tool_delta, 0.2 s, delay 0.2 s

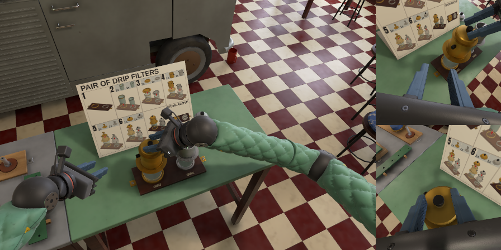R -83 727 507, -74 63 22, 28 -1 96, 40. L -222 696 392, 35 62 70, 89 1 -45, 33. Base. Camera 945, 4 78 63, 100 -5 0

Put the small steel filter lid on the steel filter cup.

R508512468498501501500 L500500500 B500500500
